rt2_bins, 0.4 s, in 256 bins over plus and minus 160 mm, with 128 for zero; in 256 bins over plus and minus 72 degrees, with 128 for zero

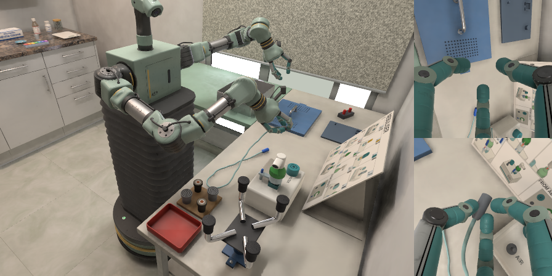R 649 81 200, 49 55 -67, 53 -80 -27, 14, tips 0 -15 148, 17 10 147, -6 9 144. L 487 429 262, 52 25 -82, 71 41 57, 37, tips 0 27 146, 23 -13 146, -23 -13 147. Base. Camera 885 -764 705, -46 68 -57, 81 59 4

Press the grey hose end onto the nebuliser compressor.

0 131 114 130 145 155 102 255 128 128 128 128 128 128 128 128 128 128 128 128 128 128 128 188 128 128 128 128 128 128 128 128 128 128 128 128
